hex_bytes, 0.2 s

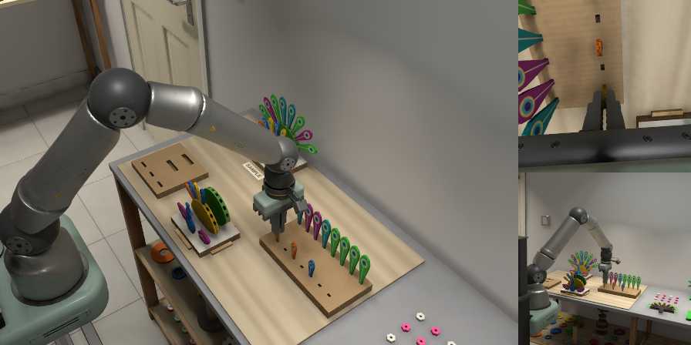R 42 892 831, 0 100 0, -82 0 -57, 4. Camera 971, 0 65 76, 100 0 0

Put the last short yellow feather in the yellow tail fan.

7EE812738800800800F20
